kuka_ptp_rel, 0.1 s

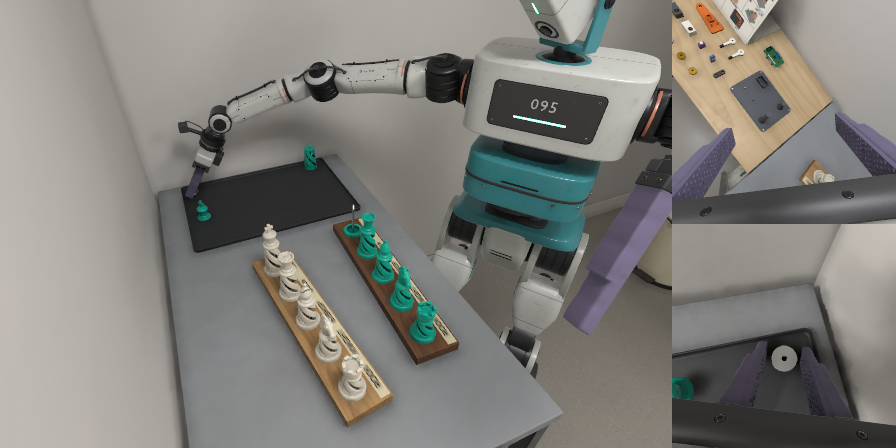R joints 71 77 -105 31 114 -40 6, 376 -874 825, 29 -41 -86, -81 -58 0, 43. L joints 116 23 -88 50 93 -81 59, 701 186 1220, 55 -14 -82, 38 -83 40, 128. Torso joints 353. Camera 1008 80 1506, -65 -44 -62, -55 84 -1

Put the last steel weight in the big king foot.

R: GRIP(9.1)
